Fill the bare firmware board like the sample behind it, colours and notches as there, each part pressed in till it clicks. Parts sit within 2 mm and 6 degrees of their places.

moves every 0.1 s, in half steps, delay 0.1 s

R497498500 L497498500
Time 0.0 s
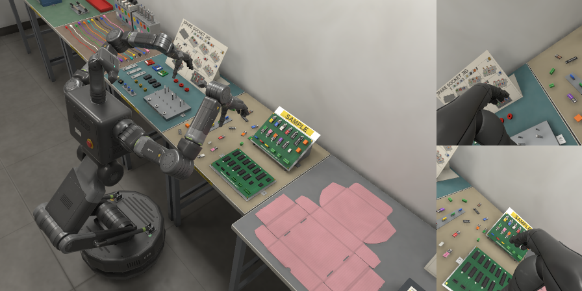C545 R525754548500600500571500571096t515488623i521606624m504606625r487607622l472604602e474752480 L469770655500600500429500429096t515512623i521394624m504394625r487393622l472396602e386744679

Rm500498500
Ri498500500m500481499r500489501l500498501
Ri496500500m500456485r500458494l502476507
Ri495500500m502444462r502436467l506446496
Rm502458456r503448447l507438468
Ri498500500m502481468r502475456l504461454
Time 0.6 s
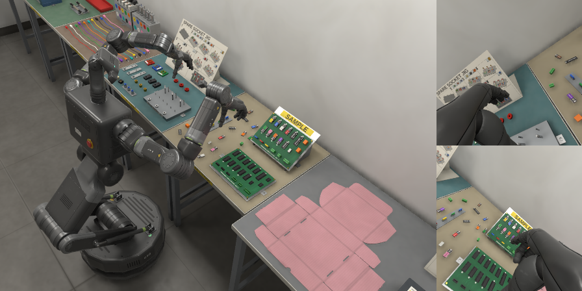C545 R525754548500600500571500571076t515488623i517605624m505553600r488551604l476564606e474752480 L469770655500600500429500429096t515512623i521394624m504394625r487393622l472396602e387744679

Rl502488462
Rm500499493l500500484
Ri499499500m500500495r500501495l501501494
R497502503t500506501i499494501 L485498507
R497508503t500511501i500489501 L469500515
